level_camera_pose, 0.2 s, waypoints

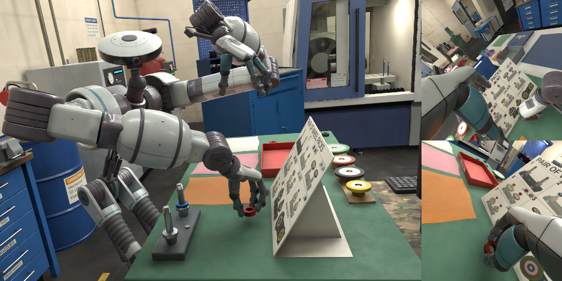R 59 500 955, 0 100 0, 80 0 60, 31, tips 22 31 153, 30 82 154, 5 83 154. L 79 151 1036, 0 100 0, -82 0 57, 119, tips 21 14 152, 30 -130 154, 6 -130 154. Base. Camera 546, -3 28 96, 99 11 0
R515625489500600500580500560031t500500500i500500500m500500500 L520538509500600500418500557119t500500500i500500500m500500500 B500500500

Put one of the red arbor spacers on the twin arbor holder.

R513618488500600500580500560016t501513497i500492498m500495498
